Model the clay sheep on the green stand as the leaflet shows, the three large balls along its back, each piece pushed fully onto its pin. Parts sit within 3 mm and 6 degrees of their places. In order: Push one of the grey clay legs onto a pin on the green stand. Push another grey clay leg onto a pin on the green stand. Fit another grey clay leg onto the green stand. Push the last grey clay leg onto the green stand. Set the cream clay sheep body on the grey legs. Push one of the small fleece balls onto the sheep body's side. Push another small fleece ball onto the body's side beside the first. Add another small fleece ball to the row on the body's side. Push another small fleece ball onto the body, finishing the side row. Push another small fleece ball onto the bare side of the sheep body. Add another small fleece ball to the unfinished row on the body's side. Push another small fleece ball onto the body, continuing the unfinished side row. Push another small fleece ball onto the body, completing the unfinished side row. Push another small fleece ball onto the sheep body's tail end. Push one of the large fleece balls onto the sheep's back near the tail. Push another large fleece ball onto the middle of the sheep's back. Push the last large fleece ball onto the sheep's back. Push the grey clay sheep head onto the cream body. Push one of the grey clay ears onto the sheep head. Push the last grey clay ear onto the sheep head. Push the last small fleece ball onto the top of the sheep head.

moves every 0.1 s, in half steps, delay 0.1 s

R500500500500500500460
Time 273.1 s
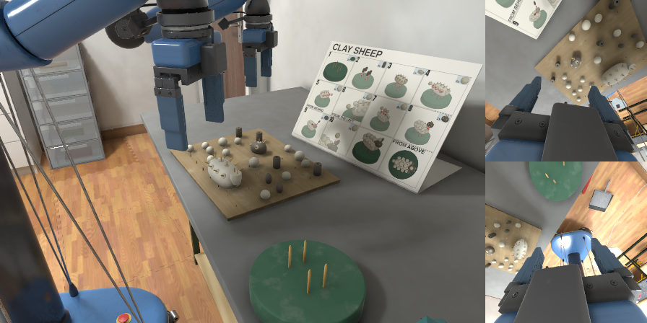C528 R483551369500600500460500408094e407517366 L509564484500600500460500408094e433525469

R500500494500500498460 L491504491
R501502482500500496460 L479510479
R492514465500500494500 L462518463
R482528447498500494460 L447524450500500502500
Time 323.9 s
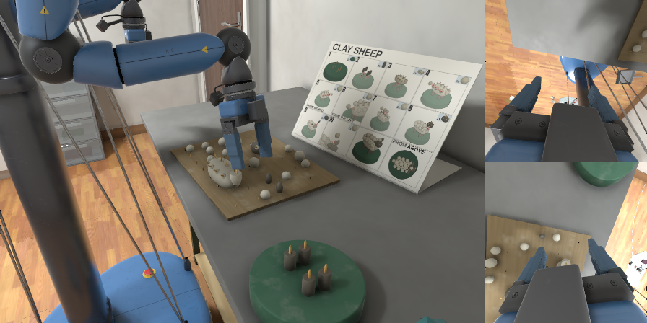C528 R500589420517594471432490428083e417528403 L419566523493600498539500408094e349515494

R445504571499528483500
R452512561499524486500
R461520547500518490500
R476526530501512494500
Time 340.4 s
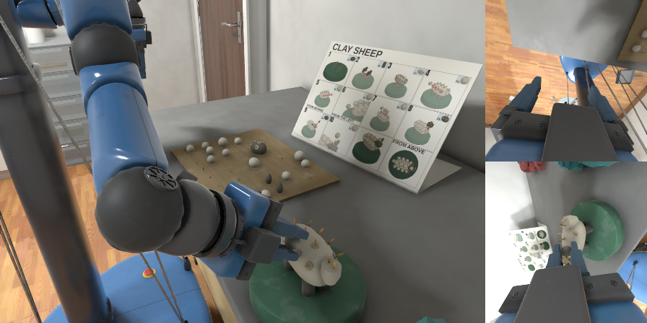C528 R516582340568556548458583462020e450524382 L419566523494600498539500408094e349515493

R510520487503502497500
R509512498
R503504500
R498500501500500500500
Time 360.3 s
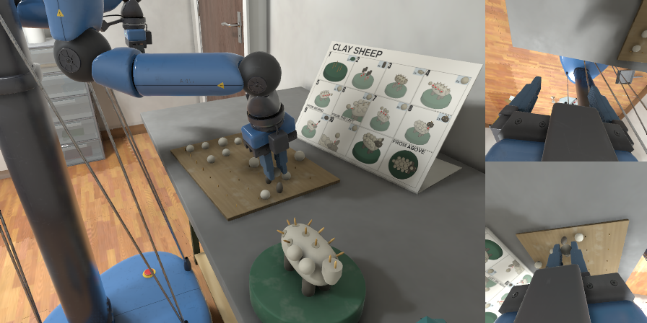C528 R517595411517596523412526460021e429531416 L419566523493600498539500408094e349515494

R514482395509504480500
R502482395509504477500
R490480397508506475500
R479476398507508471500
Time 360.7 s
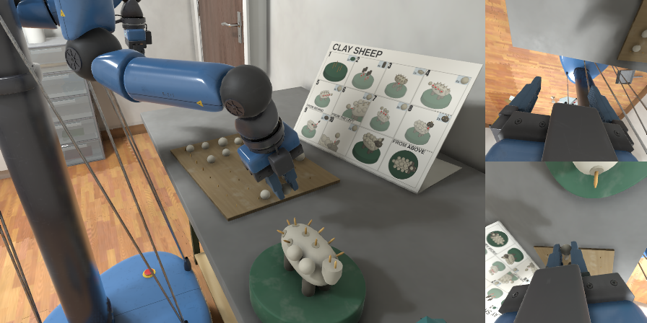C528 R517591388534589530417543465021e433531418 L419566523493600498539500408094e349515493

R471474402506508466500
R465476410505508465500
R463476414502510465500
R471480418502510465500
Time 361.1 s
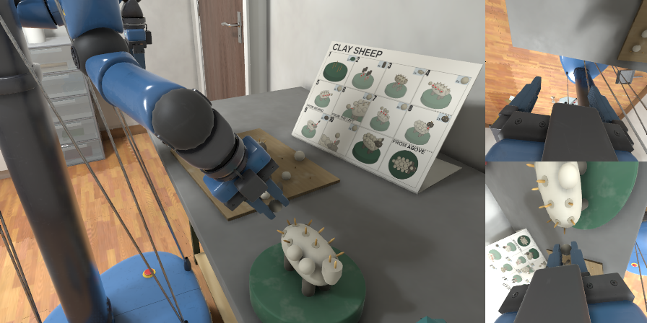C528 R510585368558576530430565472021e436531419 L419566523493600498539500408094e349515494

R482486422502510467500
R492492431501508473500
R502498446502506477500
R512506467502504483500
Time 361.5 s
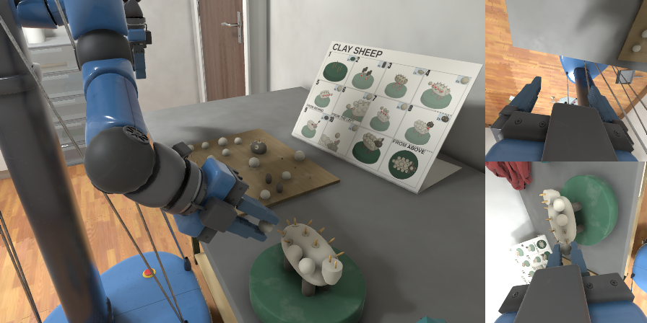C528 R508583353575560528444580477021e439531411 L419566523493600498539500408094e349515494

R517510483501504492500
R512508495500502497500
hold
hold
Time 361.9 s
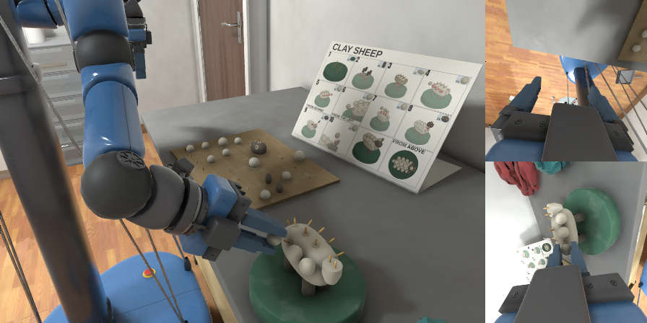C528 R510585351578557527447582478021e440531409 L419566523493600498539500408094e349515494

hold
R504502502
R510504502
R513506503
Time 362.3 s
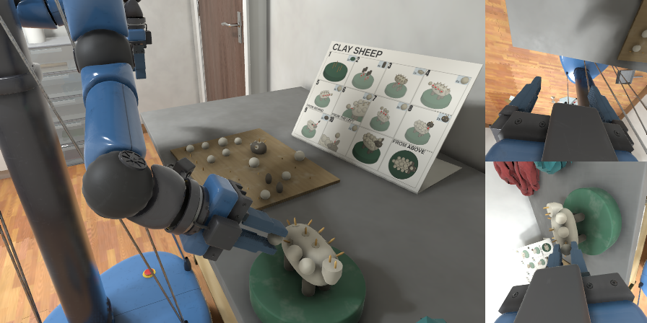C528 R511585351578557527447582478021e440531409 L419566523493600498539500408094e349515494

R511508504
R511508504
R511508504
R508506504
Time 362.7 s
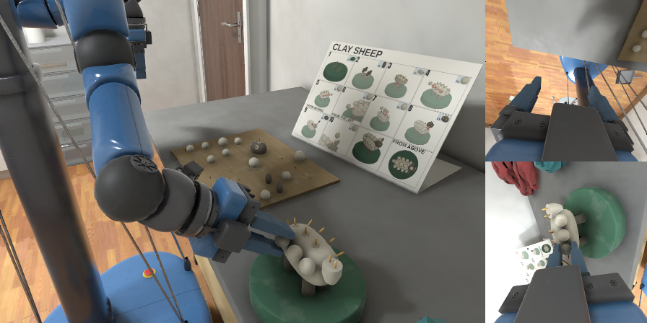C528 R514587352578557527447582478021e441531408 L419566523493600498539500408094e349515494

R505504503
hold
R501502502
hold
hold
